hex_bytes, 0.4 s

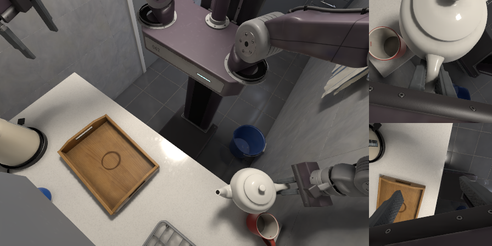R -408 397 444, 0 100 0, 24 0 97, 110. L 341 596 45, -30 96 -2, -8 -1 100, 17. Camera 1659, 6 91 42, 100 -6 0

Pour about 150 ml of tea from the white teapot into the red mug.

80080080080080080000059392467A8CA7444D2FFB
